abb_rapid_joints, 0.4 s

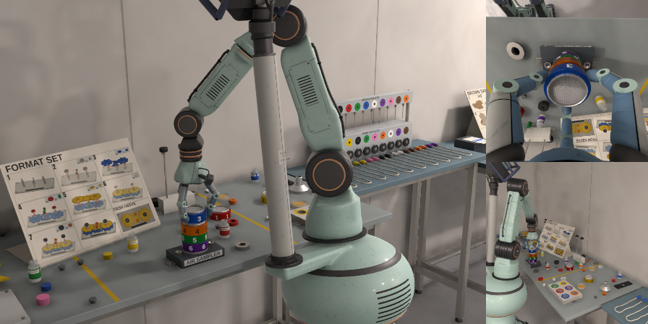R joints -46 6 128 -9 41 -7, 233 254 982, -1 0 -100, 50 86 0, 65, tips 0 -40 146, 36 20 146, -36 20 146. Torso joints 269. Base. Camera -1051 988 1539, 79 -55 -27, -58 -81 -2
MoveAbsJ [-46.4,5.6,128.3,-8.7,40.9,-7.1], vmax, fine, tool0;
g_MoveTo 65.4;
Set_thumb [0.0,-40.0,145.9];
Set_index [35.7,20.4,146.1];
Set_middle [-35.6,20.1,146.0];
Set_torso [268.7];
Set_base [0.0,0.0,0.0];

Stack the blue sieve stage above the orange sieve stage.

MoveAbsJ [-46.1,7.2,129.0,-9.1,38.6,-6.8], vmax, fine, tool0;
g_MoveTo 50.4;
Set_thumb [0.0,-26.7,143.0];
Set_index [17.8,10.5,141.1];
Set_middle [-16.6,11.1,141.0];
Set_base [-0.1,0.2,0.0];
